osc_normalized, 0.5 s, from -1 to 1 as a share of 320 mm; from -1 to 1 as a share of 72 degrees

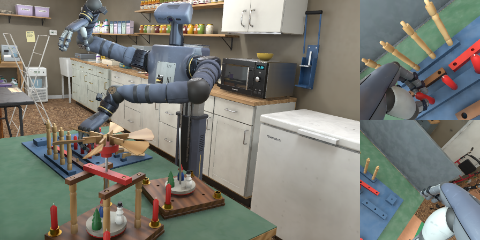R 461 -228 412, 0 0 -100, 100 0 0, 96, tips 15 -12 123, 21 106 124, 4 106 125, -13 107 122, -28 104 102. L 607 87 66, 0 0 -100, -99 13 0, 7, tips 15 -36 124, 24 -56 125, 6 -59 125, -10 -41 64, -22 -39 58. Base. Camera 1237 1057 466, -74 -63 -24, -66 75 5

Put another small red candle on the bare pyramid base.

[0.000, 0.000, 0.000, 0.000, 0.000, 0.000, -1.00, 0.000, 0.000, 0.000, 0.000, 0.000, 0.000, 0.000, 0.000, 0.000, 0.000, 0.000, 0.000, 0.000, 0.000, 0.000, -0.016, 0.108, 0.194, -0.001, -0.001, 0.014, 1.00, -0.002, -0.003, 0.002, -0.002, 0.003, -0.001, 0.000, 0.000, 0.000, 0.000, 0.000, -0.012, 0.001, -0.001, -0.012, 0.000, 0.000, 0.000]
